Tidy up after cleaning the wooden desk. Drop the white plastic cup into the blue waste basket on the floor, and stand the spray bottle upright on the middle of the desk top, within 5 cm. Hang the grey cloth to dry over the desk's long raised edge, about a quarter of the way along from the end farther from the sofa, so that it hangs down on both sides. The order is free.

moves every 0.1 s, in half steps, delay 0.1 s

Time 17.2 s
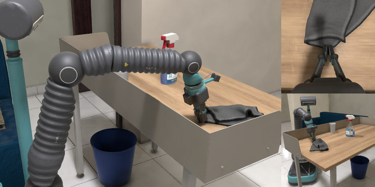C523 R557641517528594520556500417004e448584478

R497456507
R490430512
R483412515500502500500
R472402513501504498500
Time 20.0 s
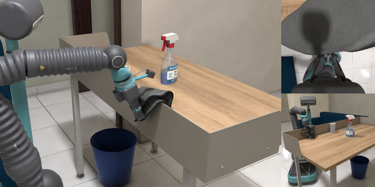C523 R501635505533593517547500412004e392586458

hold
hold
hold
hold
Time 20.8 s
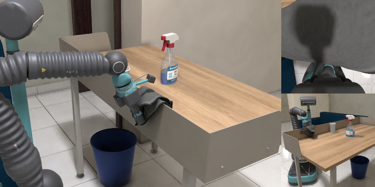C523 R501638505533593517547500412004e393586458

hold
hold
hold
hold
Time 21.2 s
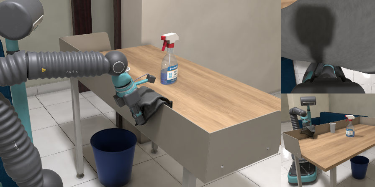C523 R501638505533593517547500412004e393586458

R500500500500502500540
R500500500500502500540
R500500500500500500540
R500500500500500500540
R500500500500500500540
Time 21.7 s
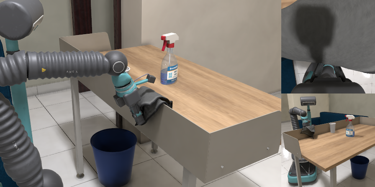C523 R501638505533593517547500411004e393586458

R500500500500500500540
R500500500500500500540
R500500500500500500523
hold
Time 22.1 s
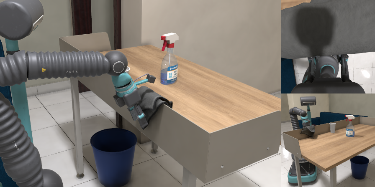C523 R501638505533593517546500411051e393586458

hold
hold
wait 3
R485488490
R468472482
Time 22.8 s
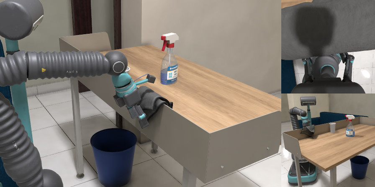C523 R501638505533593517547500411067e393586458

R449450474
R438436478500500500529
R443426511500498500500
R457426550500494503500
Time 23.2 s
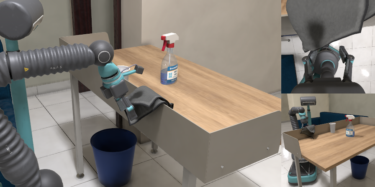C523 R490627501534593517547500412067e383590455

R470432579499492504500
R479438591499492504500
R486448601499492504500
R492458606500492503500
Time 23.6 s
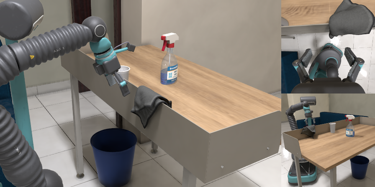C523 R483612517531593518551500414096e393588447

R500472612500492503500
R504482616500492503500
R507490619500492503500
R507494616502492501500
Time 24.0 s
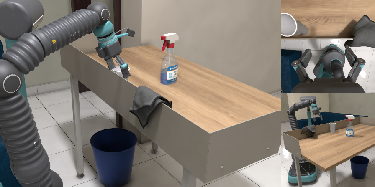C523 R483607540528594519555500417096e410583454

R506498617502492501500
R504500616502492501500
R501502614500494500500
R497502603501494498500
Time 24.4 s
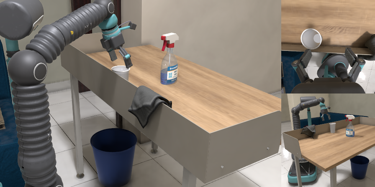C523 R483606564526594520560500420096e423581470

R496502582
R496502556501496498500
R499502530
R500500510
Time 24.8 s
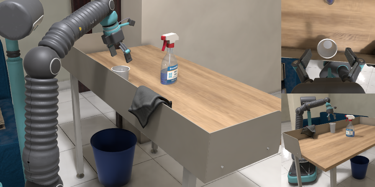C523 R482607580527594520562499421096e429582484

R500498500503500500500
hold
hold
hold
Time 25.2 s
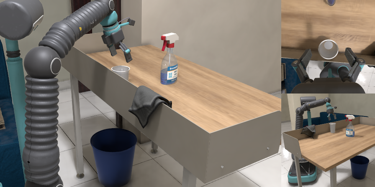C523 R482606580527594521562500421096e429582484

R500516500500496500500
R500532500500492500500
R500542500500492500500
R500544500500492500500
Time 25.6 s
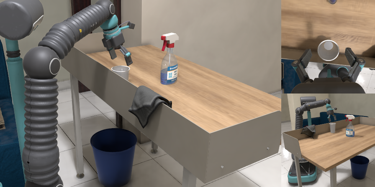C523 R482611581526594522565500424096e429582483

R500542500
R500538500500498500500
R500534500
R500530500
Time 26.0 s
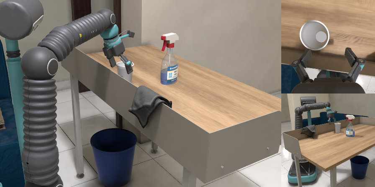C523 R482620581525594523567500426096e428581481

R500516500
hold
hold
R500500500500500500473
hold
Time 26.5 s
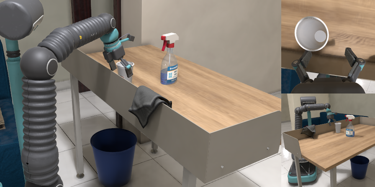C523 R482623581525594523567500426096e428581480

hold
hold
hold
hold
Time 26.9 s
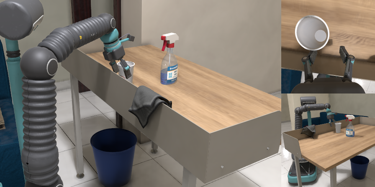C523 R482623581525594523567500426069e428581480

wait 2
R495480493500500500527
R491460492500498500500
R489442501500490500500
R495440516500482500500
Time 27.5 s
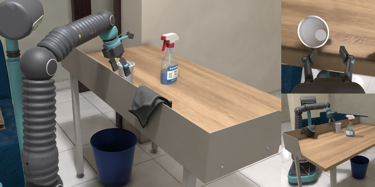C523 R481619580525594523567500426069e427581480

R508458537500474500500
R519482556500468500500
R524498563500466500500
R522504556500468500500
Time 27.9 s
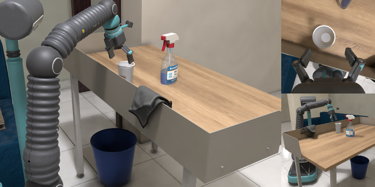C523 R482610587521594527580500439096e431582487

R516518541500478500500
R508530525500486500500
R504538511
R502544504
